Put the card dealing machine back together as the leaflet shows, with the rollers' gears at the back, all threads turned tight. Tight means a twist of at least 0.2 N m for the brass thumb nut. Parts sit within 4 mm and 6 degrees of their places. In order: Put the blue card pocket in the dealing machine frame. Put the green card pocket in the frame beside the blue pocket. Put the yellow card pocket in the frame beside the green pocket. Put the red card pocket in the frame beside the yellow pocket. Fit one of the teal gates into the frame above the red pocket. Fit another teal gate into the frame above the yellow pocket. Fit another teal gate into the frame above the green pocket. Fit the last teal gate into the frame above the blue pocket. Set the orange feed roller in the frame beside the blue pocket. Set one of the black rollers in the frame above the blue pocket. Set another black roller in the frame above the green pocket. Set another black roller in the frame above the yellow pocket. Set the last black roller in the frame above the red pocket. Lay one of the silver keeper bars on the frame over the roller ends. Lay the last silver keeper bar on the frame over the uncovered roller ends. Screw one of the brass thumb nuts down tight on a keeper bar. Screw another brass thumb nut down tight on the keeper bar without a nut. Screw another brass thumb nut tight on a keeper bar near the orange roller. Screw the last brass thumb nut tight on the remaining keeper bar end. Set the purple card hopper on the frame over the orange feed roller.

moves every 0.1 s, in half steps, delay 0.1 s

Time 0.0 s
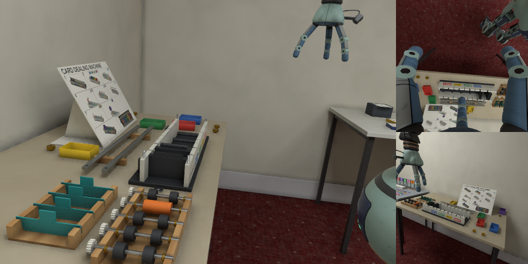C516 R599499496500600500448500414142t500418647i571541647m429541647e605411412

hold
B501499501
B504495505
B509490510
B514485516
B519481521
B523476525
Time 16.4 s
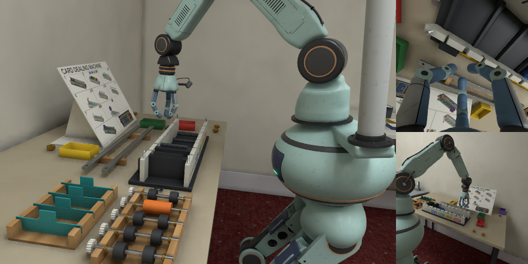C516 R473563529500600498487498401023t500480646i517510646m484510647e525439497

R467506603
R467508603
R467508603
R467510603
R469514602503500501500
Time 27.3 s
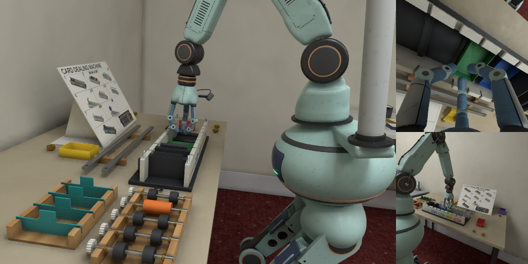C516 R491565494496600499486498401022t500481647i516510647m484509646e533427480

R415494472
R405510469
R401518467
R400520465500500500500
R401520467
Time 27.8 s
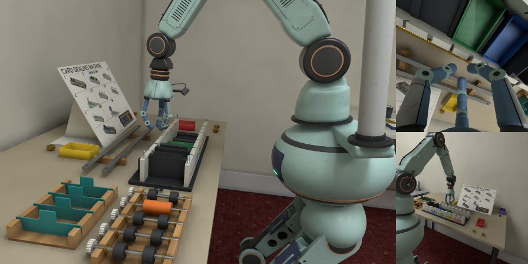C516 R469564487498600499486499401022t500481647i516510647m484509646e524433476

R400520468500500500500
R403518468
R401518467
R401520467
R400520468500502500500
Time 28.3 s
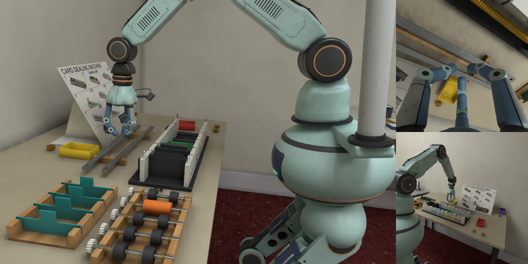C516 R442569478500600500486500401022t500481647i516510647m484509646e509450472

R401520467
R403520468
R409516471501500502500
R431512479
R454508485
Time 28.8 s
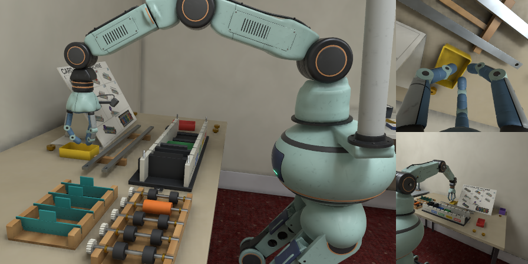C516 R417574469501600500485500401022t500481647i516510647m484509646e497478468

R477502494
hold
hold
R498500501
hold
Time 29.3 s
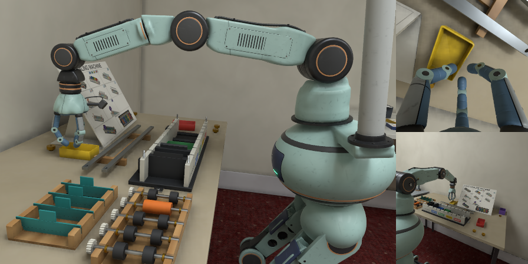C516 R411575467500600500485500401022t500481647i516510647m484509646e495489467

hold
R503508501500496500500
R503516501500494500500
R502522499
R502524499
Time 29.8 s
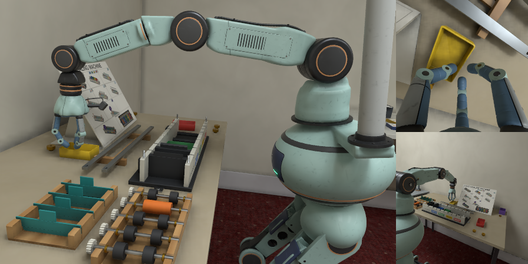C516 R411577467500600500487500401022t500481647i516510647m484509646e495490467

R500522500
R500520500
R500512500
hold
hold
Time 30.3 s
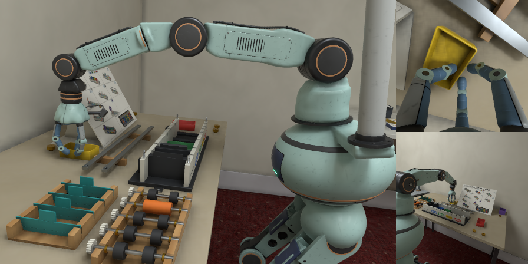C516 R411582467500600500487500401022t500481647i516510647m484509646e494493467

Rt500506500i495497500m504498500
hold
Rt500506500i495497500m504497500
Rt500506500i495497500m504497500
Rt500506500i495497500m504497500
Rt500506500i495497500m505498500
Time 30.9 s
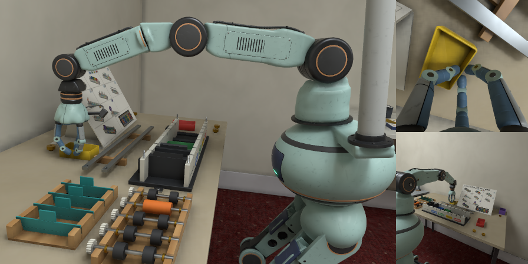C516 R411582467500600500487500401010t500488647i511507647m488506647e494493467

Rt500500499i499499499m505497499
Rm506496499
Rt500507497i494495496m505496497
Rt500516493i484490490m514491490
Rt500523487i475485482m521487482
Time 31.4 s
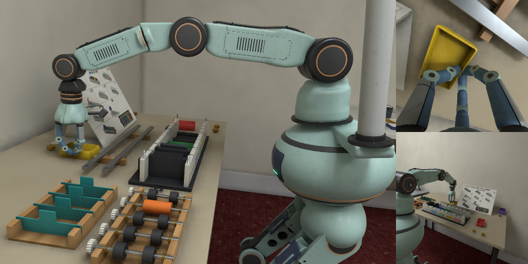C516 R411582467500600500487500401003t500489647i508505647m494505647e494493467

Rt500524485i474484480m524484479
Ri476484481
hold
Rm523485481
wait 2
R501482502
R506462501
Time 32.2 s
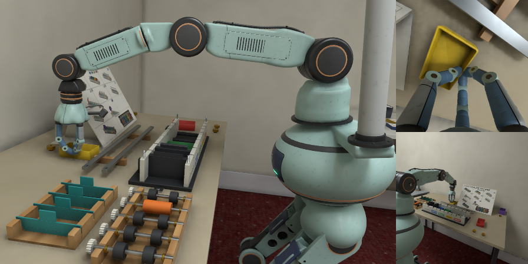C516 R411582467500600500487500401000t500492647i505505646m495505646e494493467

R522444500i476484480m523485480
R542440501
R564442503
R583454505
R593468506
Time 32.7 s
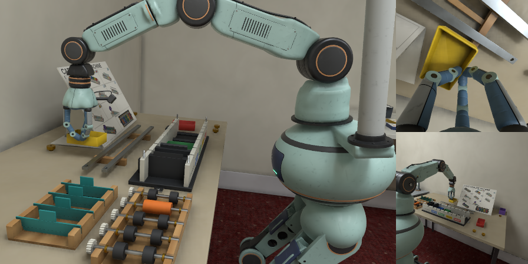C516 R419569468499600500487500401000t500492647i505505646m495505646e499470467

R598476507
R600480510
R603482514499498498500
R601482522
R597482532
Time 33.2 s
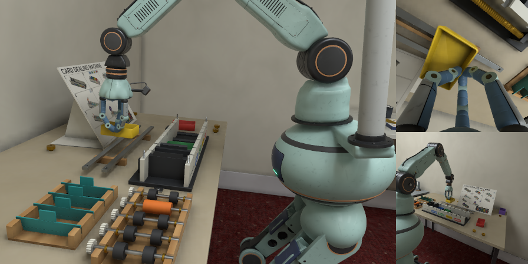C516 R445562470499600500488500401000t500492647i505505646m495505646e514444469

R596482540501500497500
R593482546
R589482554
R583484560
R581486564
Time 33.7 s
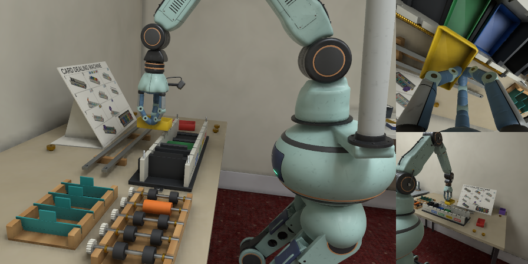C516 R471557482499600500488500401000t500492647i505505646m495505646e529429473

R577490566
R573502564
R566516557
R543526536
R518530517
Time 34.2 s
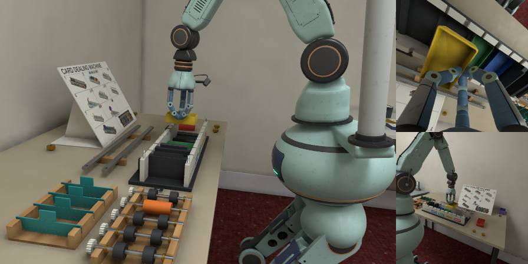C516 R491557499499600499488499401000t500492647i505505646m495505646e539423480

R505522504
hold
R500500500
hold
hold
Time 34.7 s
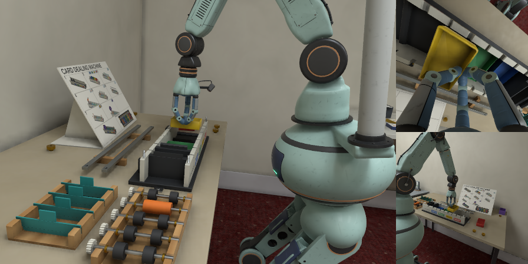C516 R494561501500600500488500401000t500492647i505505646m495505646e537425482

R500504500
R498510501
R498514501
R499514498
R500514500
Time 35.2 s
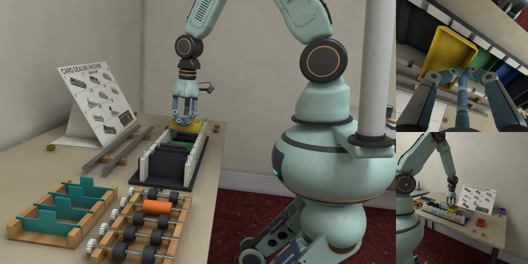C516 R493563501500600500488500401000t500492647i505505646m495505646e535426482

R500512500
R500506500
hold
hold
R500514500
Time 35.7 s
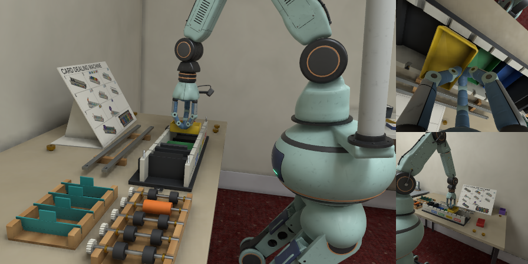C516 R493565501500600500488500401000t500492647i505505646m495505646e534427483

R500530500
R500542500
R500544500
R502540499
R502536499
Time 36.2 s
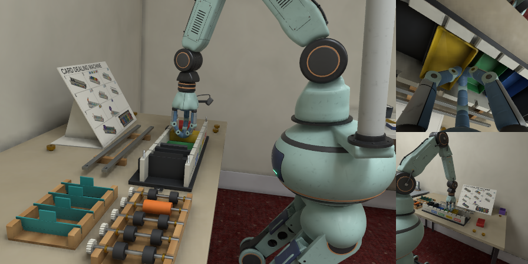C516 R493573501500600500488500401000t500492647i505505646m495505646e528432485

R500526500
R500516500
hold
hold
R500500500500498500500
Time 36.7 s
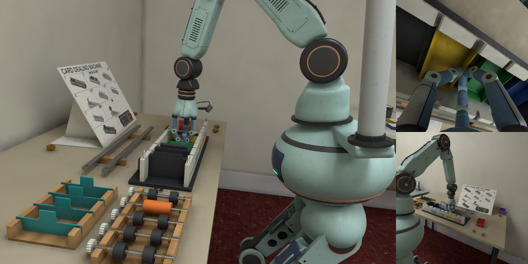C516 R494579501500600500488500401000t500492647i505505646m495505646e524436487

hold
hold
Rt500507495i491494494m506495495
Rt500493499i506503500m494502501
hold
Rt500493498i506503500
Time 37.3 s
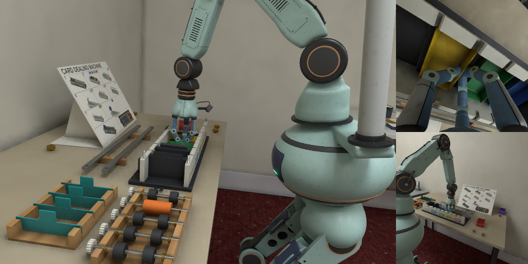C516 R494579501500600500489500401005t500488646i507506645m492506646e524436487

Rt500491500i503502501m495501501
Rt500493501i500500501m497500500
Rm499500500
Rt500499501m501500500
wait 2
Ri501499500
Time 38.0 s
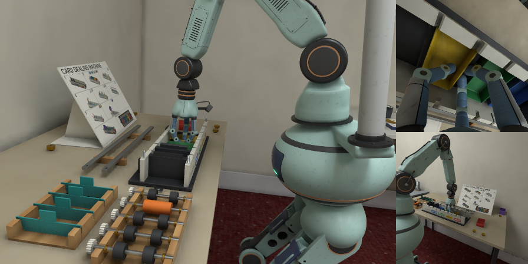C516 R494579501500600500489500401016t500479647i510507646m488507647e524436487

hold
R500496500
R500480500i501500500
R500460500
R500440500
R502430503
R502430521
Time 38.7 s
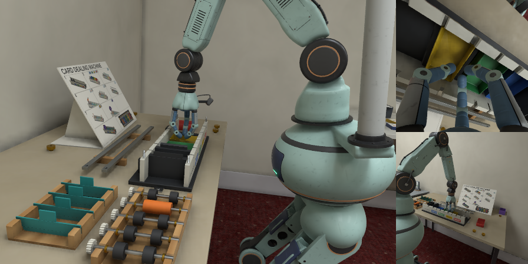C516 R493571501500600500489500401016t500479647i511507646m488507647e530430485

R498434544
R496454570500498500500
R496470589500496500500
R496488599
R495498604502496499500
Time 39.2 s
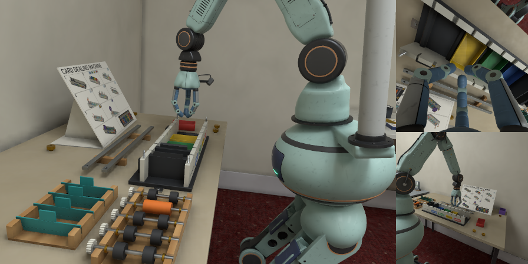C516 R493557512499600500490500401016t500479647i511507646m488507647e539425487

R495506609502496499500
R496508610502496499500
R497508612502496499500
R497508612
R494510611501496502500
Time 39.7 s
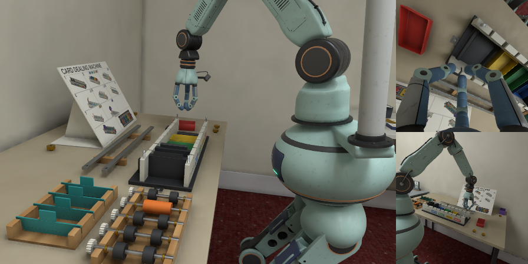C516 R492557544500600499494499400016t500479647i511507646m488507647e536433502

R494514611501496502500
R496522610503496501500
R497532608503496501500
R497550593
R497562572502498499500
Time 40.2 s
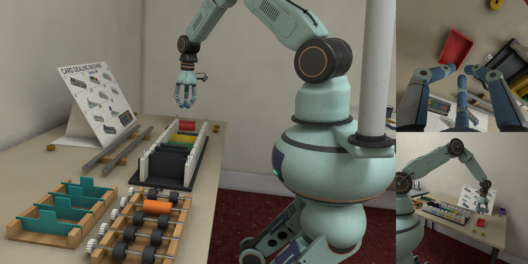C516 R491563574500600499498499400016t500479647i511507646m488507647e533448519

R499560542
R498546516
R498524501
R499508498501500502500
hold
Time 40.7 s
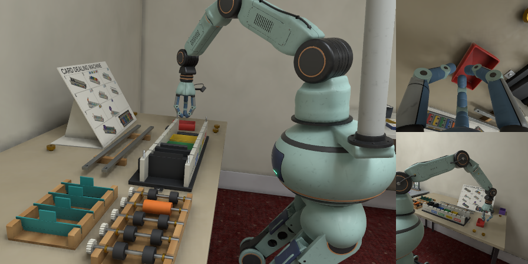C516 R490575584501600500499500400016t500479647i511507646m488507647e531461527

hold
R501506497t500502500i506503500m495503500
R501512497
R501520497
R500524500
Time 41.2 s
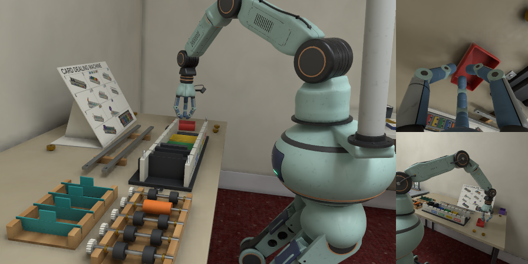C516 R490577584500600500499500400020t500480647i515509646m485509647e531461527

R500526500
R500524500
R500514500
hold
hold
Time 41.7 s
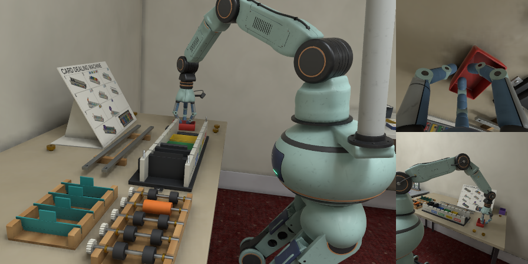C516 R490583584500600500499500400023t500481646i517510646m483510647e530465529

Rt500505500i496498500m505497500
hold
Rt500505500i496497500m505497500
Rt500505500i496497500m505497499
Rt500505500i496497500m505497499
Rt500505500i496498500m505497500
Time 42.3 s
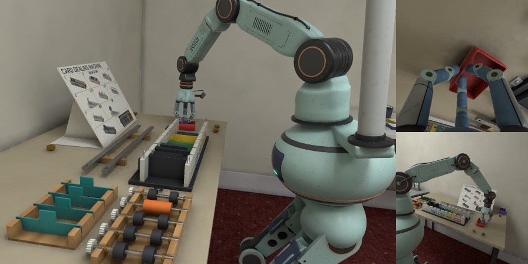C516 R490582584500600500499500400013t500486647i513508647m488507647e530465529

Rt500501500i495498500m500499500
Ri495497500m499500500
Rt500499499i495497499
Rt500502499i498498499m502499499
Rt500510495i490493493m512493493
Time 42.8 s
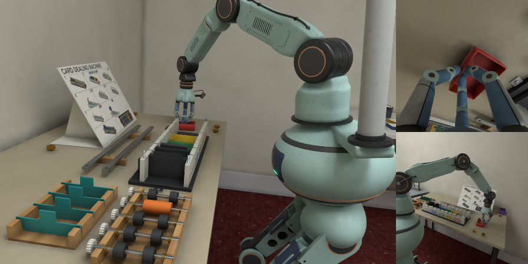C516 R490582584500600500499500400005t500488647i507505647m490506647e530465529

Rt500518491i481488486m521488486
Rt500522487i475485479m524485481
Ri476485480m523486481
hold
hold
R500482500
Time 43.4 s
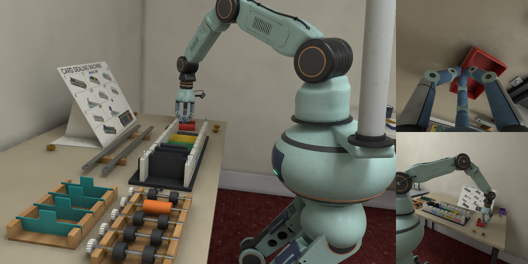C516 R490583584500600500499500400000t500491646i505504646m495504645e530465529

R501460497
R501440494
R501428487
R503422476500502500500
R506426462500504500500
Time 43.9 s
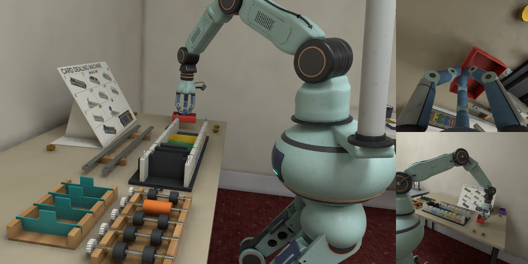C516 R490571582500600500499500400000t500491646i505504646m495504645e532456525

R510434446500504500500
R511444430499504498500
R515460414499506498500
R515478404499508498500
R517490398498508501500
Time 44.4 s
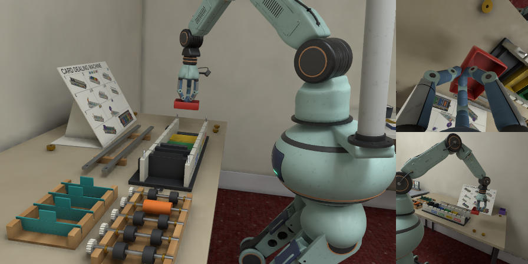C516 R493555566500600501494501400000t500491646i505504646m495504645e537438512

R517500398498508501500
R517516402499508498500
R514528416499508498500
R508534447
R503532476
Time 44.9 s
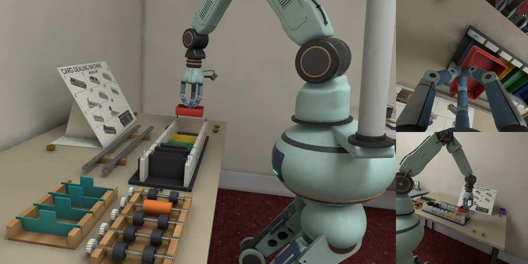C516 R498557540500600501487501401000t500491646i505504646m495504645e539429498

R501522494
hold
R500500500
hold
hold
hold
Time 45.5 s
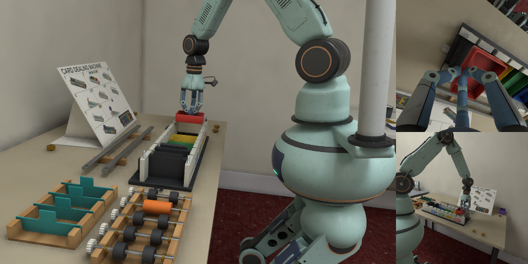C516 R498561537500600501486501401000t500491646i505504646m495504645e537430499

R500506500
R498510501500502500500
R498514501
R500514500
R500512500
R500510500
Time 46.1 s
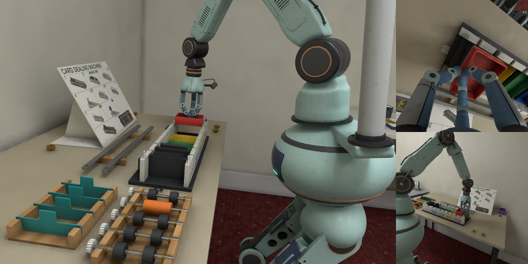C516 R498564537500600501485501401000t500491646i505504646m495504645e536432500

R500508500
hold
hold
hold
R500514500t500519488
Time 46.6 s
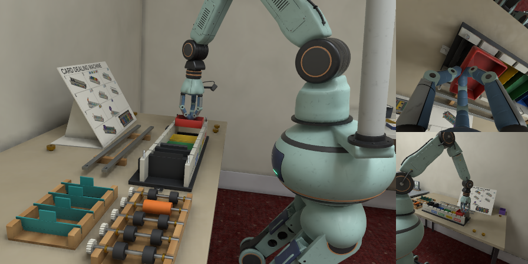C516 R498566537500600501485501401000t500491646i505504646m495504645e535433501

R500528500
R500540500498500501500
R500546500498502501500
R500542500
R500536500
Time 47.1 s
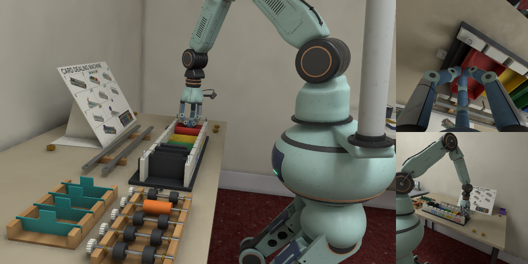C516 R498574537500600500485500401000t500491646i505504646m495504645e531437504

R500524500
R500516500
hold
hold
hold
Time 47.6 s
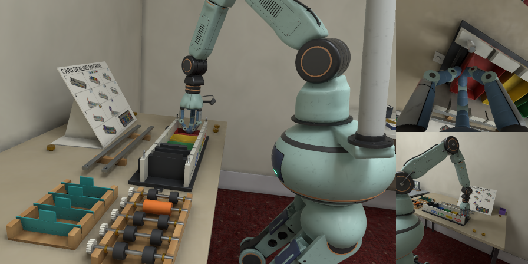C516 R498580537500600500485500401000t500491646i505504646m495504645e529441506

Rt500515492i482489486m518489487
Rt500505497i493496496m506496496
Rt500499500i501500500m499500500
Rt500497500i503501500m497501500
Rt500496500i504502500m496502500
Rt500491500i508504500m492504500
Ri509504500m492504501
Rt500496500m494502501
hold
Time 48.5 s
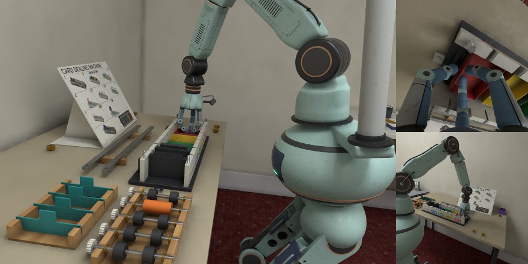C516 R498580537500600500484500401017t500481646i513508646m487509646e529441506

hold
hold
hold
R500482500
R500464500
R500444500
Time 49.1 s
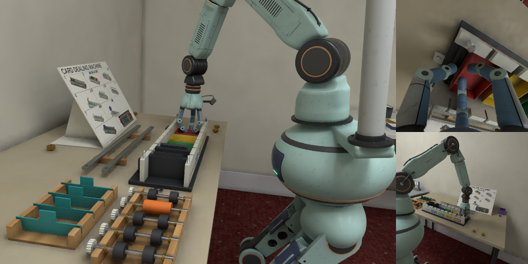C516 R498578537500600500484500401022t500481646i517510646m484509646e529440506

R499436496
R487444473
R474460446
R462474424
R457486413500498500500
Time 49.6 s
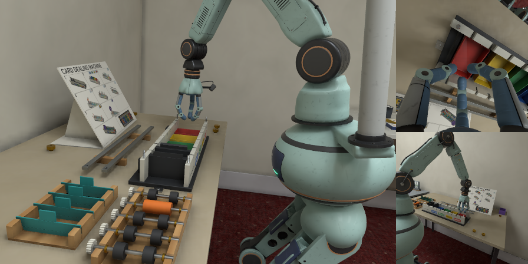C516 R496564531500600500484500401022t500481646i517510646m484509646e535431497

R456492407
R454492405
R456492407
R456492407
R454492405
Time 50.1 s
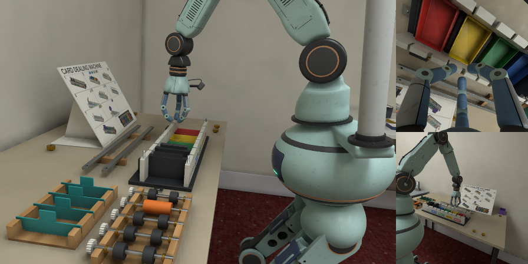C516 R484561507500600501485501401022t500481646i517510646m484509646e532429484

R454492408498498501500
R456492412
R460492418
R469494439
R480498458
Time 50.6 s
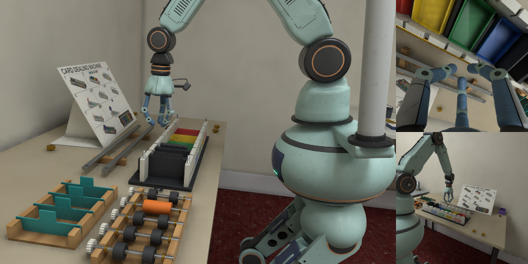C516 R472559482500600501486501401022t500481646i517510646m484509646e528429474

R491500479
hold
hold
hold
B499503500
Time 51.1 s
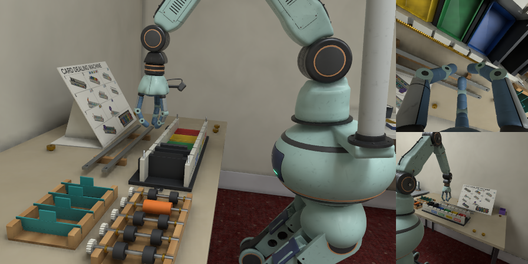C516 R470559477500600500486500401022t500481646i517510646m484509646e527430471

B498509500
B497517500
B496522499
B496521499
B497514500
